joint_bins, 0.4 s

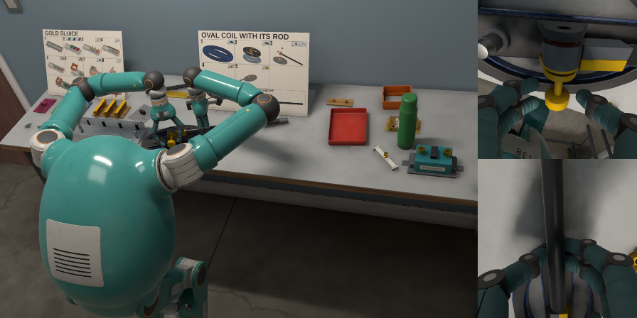R joints 106 61 -62 113 93 -95 -127, 470 -123 41, -3 2 -100, -92 -39 1, 12, tips 0 -16 144, 12 13 146, -12 13 146. L joints 113 41 -64 108 -76 92 26, 379 -22 55, -24 -10 -97, 39 -92 0, 41, tips 0 30 146, 12 -28 147, -12 -28 147. Torso joints 330. Base. Camera -790 -856 1234, 65 32 -69, 29 -94 -16

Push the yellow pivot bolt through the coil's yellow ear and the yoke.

128 128 128 128 128 128 128 1 128 128 128 128 128 128 128 128 128 151 112 112 162 96 136 175 83 128 128 128 128 128 128 128 128 128 128 128 128 128
